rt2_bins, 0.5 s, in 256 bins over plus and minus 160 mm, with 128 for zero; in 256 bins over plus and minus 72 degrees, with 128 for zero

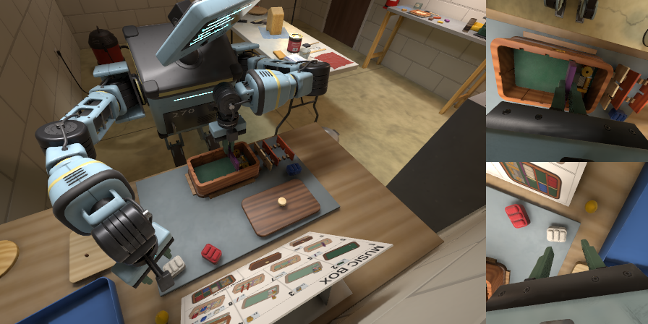R 665 -277 119, -2 0 -100, 56 -83 -1, 54. L 380 33 116, 0 1 -100, 0 100 1, 9. Base. Camera 880 -180 681, -57 31 -76, 45 89 3

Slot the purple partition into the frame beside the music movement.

0 128 128 128 128 128 128 131 128 128 123 128 128 128 255 128 128 128
